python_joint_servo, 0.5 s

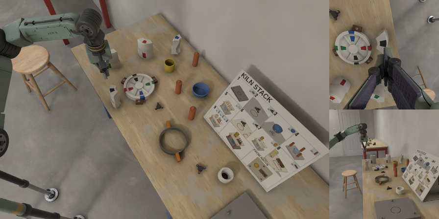R joints -37 116 75 89 -116 -104 -117, 708 -116 1055, 0 0 -100, -84 54 0, 0. Torso joints 618. Base. Camera 375 -677 1788, 41 30 -86, 62 -79 1
arm.servo_j([-0.640, 2.016, 1.309, 1.558, -2.025, -1.813, -2.035])
arm.gripper.move(0.000)
torso.move(0.618)
base.move(0.000, 0.000, 0.000)

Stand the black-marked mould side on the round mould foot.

arm.servo_j([-0.655, 1.928, 1.387, 1.664, -1.944, -1.710, -2.057])
arm.gripper.move(0.052)
